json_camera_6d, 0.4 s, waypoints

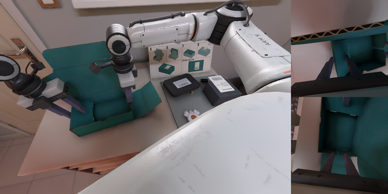R -80 -6 501, -2 57 82, -33 -78 53, 38. L -296 69 464, 22 54 81, 91 -40 2, 50. Base. Head -31 52. Camera 1333, 0 -62 -78
{"right": {"position": [-0.080, -0.006, 0.501], "rotation": [-0.945, 0.256, -0.204, -0.326, -0.784, 0.528], "gripper": 0.038}, "left": {"position": [-0.296, 0.069, 0.464], "rotation": [-0.337, -0.736, 0.588, 0.914, -0.405, 0.018], "gripper": 0.050}, "base": [0.000, 0.000, 0.000], "head": [-0.539, 0.899]}

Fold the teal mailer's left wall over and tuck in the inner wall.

{"right": {"position": [-0.078, -0.002, 0.505], "rotation": [-0.944, 0.260, -0.202, -0.328, -0.787, 0.523], "gripper": 0.039}, "left": {"position": [-0.296, 0.086, 0.486], "rotation": [-0.337, -0.736, 0.587, 0.941, -0.276, 0.194], "gripper": 0.047}, "base": [0.000, 0.000, 0.000], "head": [-0.539, 0.899]}
